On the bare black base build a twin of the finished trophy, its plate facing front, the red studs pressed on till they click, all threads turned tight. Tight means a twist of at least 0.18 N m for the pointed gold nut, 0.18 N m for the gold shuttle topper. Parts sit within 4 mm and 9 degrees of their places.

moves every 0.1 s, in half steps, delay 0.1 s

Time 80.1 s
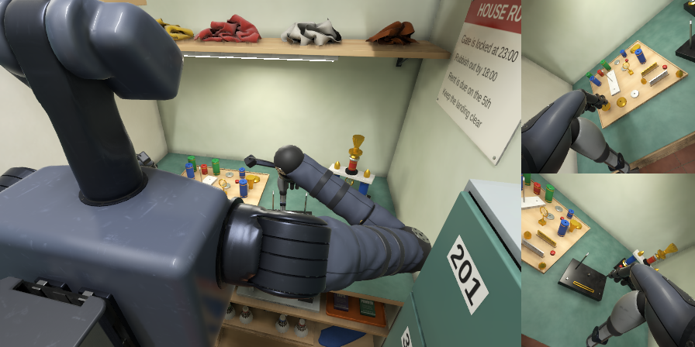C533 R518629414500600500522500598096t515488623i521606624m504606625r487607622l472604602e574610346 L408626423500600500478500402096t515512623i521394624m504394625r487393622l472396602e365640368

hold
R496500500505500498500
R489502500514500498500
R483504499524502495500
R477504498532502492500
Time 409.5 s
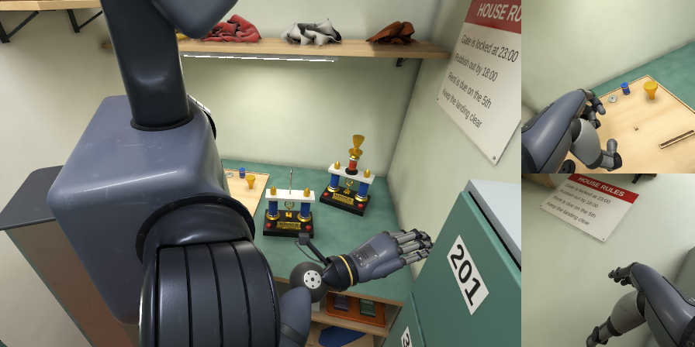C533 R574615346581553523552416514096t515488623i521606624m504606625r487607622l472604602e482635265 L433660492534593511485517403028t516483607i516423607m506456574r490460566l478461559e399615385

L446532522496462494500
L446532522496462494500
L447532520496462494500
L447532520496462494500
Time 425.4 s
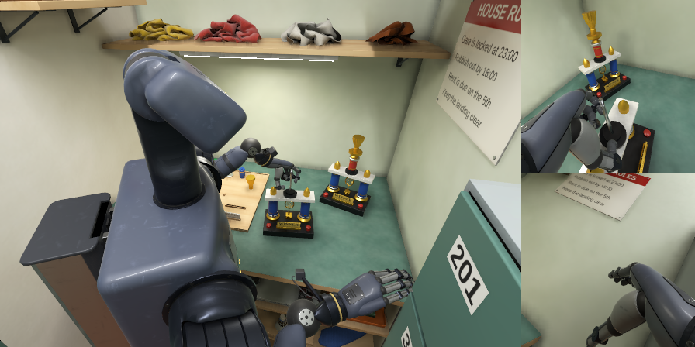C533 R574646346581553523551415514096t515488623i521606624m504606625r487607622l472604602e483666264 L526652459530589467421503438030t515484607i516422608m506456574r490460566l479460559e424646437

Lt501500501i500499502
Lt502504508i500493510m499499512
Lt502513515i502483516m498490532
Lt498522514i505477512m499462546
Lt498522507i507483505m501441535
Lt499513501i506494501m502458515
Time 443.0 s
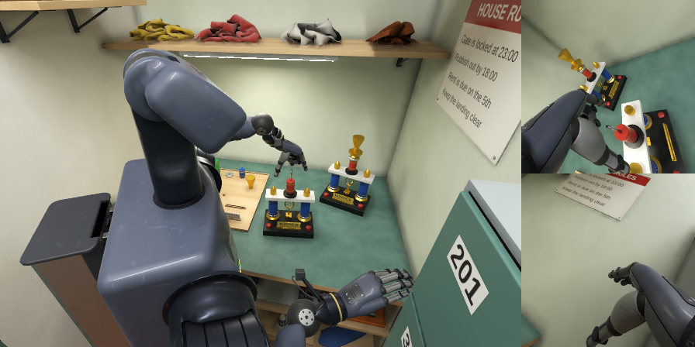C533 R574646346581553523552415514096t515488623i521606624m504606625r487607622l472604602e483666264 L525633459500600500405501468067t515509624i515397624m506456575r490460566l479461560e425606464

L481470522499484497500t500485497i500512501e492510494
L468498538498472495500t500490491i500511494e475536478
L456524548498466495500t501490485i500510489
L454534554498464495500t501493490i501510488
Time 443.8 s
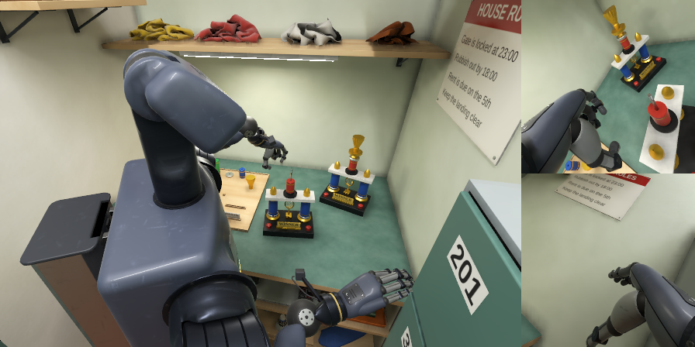C533 R574646346581553523552416514096t515488623i521606624m504606625r487607622l472604602e483666264 L510640478509600500430506429032t516485610i516420612m506456574r490460566l479461560e414624450

L454536554500462496500t500500498i500501496m500500501r499500500l500499500e476528465
L455536552498462495500t500499500i500502498m500500501l500499500e480524467
L455536552499462493500t500504500i500496498m500500502l500500501e486526467
L455536552501462494500r500500501e490526469
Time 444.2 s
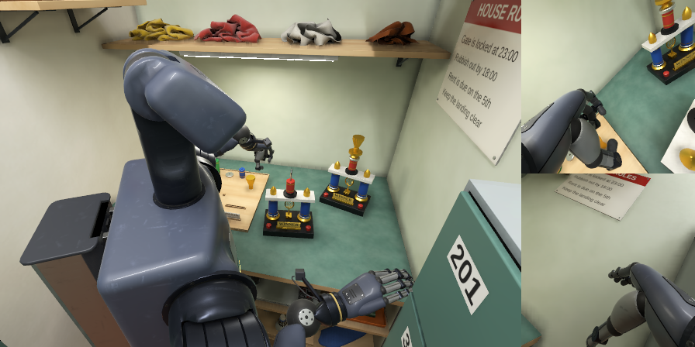C533 R574646346581553523551415514096t515488623i521606624m504606625r487607622l472604602e483666264 L500648490513599502453508412028t516483608i516423610m506456574r490460566l478461559e410631443

L455536552500462496500i500498499
L457538553500464496500l501500500
L457538553501464494500
L455536552499462493500
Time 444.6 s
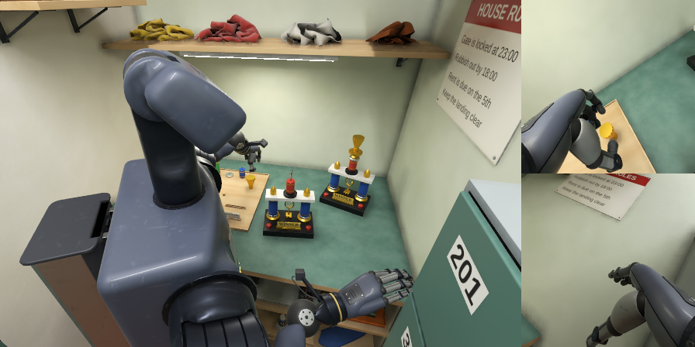C533 R574646346581553523552415514096t515488623i521606624m504606625r487607622l472604602e483666264 L490656502517598505479509403031t516485608i516421609m506456574r490460566l479461560e410636437

L455536552499462493500
L457536553500462496500e510516493
L457536553500462496500e511512496
L456534555501464494500
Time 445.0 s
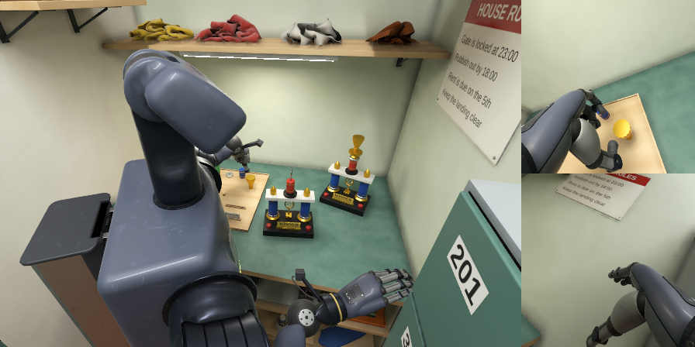C533 R574646346581553523552415514096t515488623i521606624m504606625r487607622l472604602e483666264 L480664514519598509508508401031t516485608i516421609m506456574r490460566l479461560e412640435

L455536552498464495500
L455538552498462495500
L455536552501462494500
L457536553501462494500
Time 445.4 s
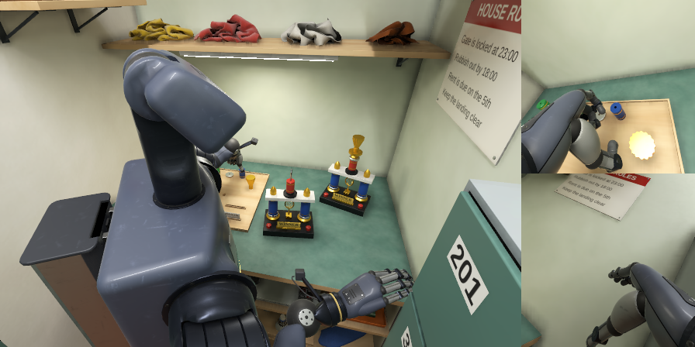C533 R574646346581553523552416514096t515488623i521606624m504606625r487607622l472604602e483666264 L471672525521597514535505407031t516485608i516421609m506456574r490459566l479461560e417644435

L457536553500462496500e528506517
L457536553500462496500e529502519
L455534552500464496500e532500521
L458534549499464493500e536498523
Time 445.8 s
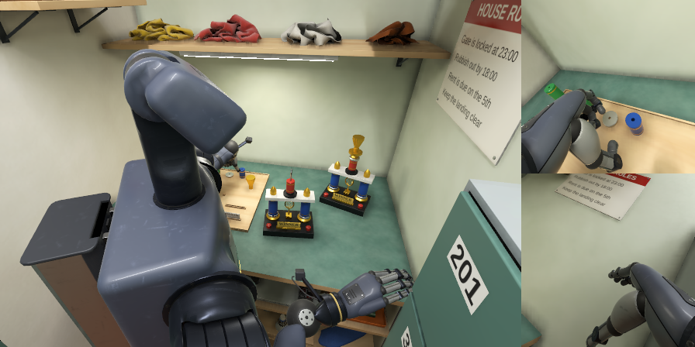C533 R574646346581553523551415514096t515488623i521606624m504606625r487607622l472604602e483666264 L461680537521596518560502420031t516485608i516421609m506456574r490459566l479461560e424644439

L463528543500468496500
L473520532501478498500
L485512519501486498500
L493506510501492498500
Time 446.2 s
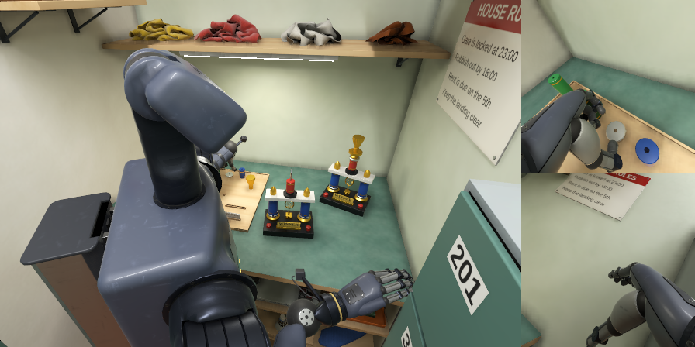C533 R574646346581553523551416514096t515488623i521606624m504606625r487607622l472604602e483666264 L455685545520596522573500432031t516485608i516421609m506456574r490459566l479461560e430644443

hold
L497500501
hold
hold
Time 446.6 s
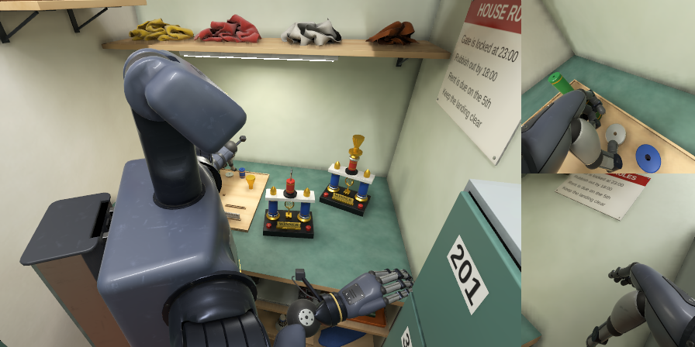C533 R574646346581553523552415514096t515488623i521606624m504606625r487607622l472604602e483666264 L454685545520595522574500433031t516485608i516421609m506456574r490459566l479461560e430643443

hold
L503518499
L502538501
L502544501
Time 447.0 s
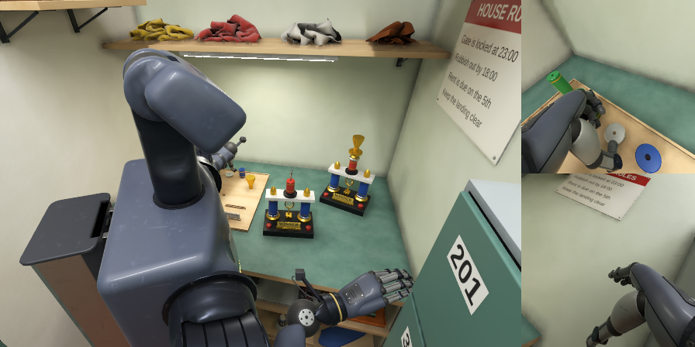C533 R573646346581553523551415514096t515488623i521606624m504606625r487607622l472604602e483666264 L455689545520596522574500433031t516485608i516421609m506456574r490460566l479461560e431644443

L502538501
L500530500
L500520500
L501510498
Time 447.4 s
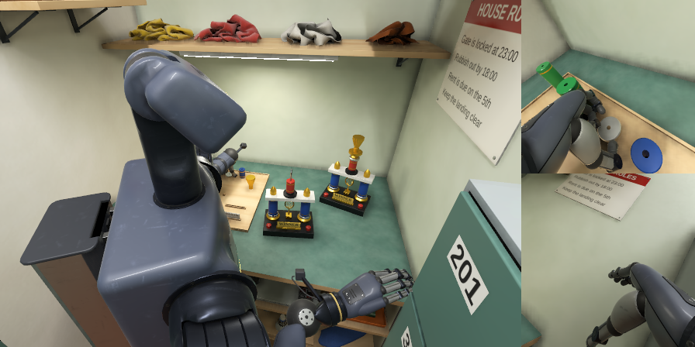C533 R574646346581553523551415514096t515488623i521606624m504606625r487607622l472604602e483666264 L455696546520595522574500433031t516485608i516421609m506456574r490459566l479461560e433645443

L501504498
hold
hold
Lt500496499i500505499
hold
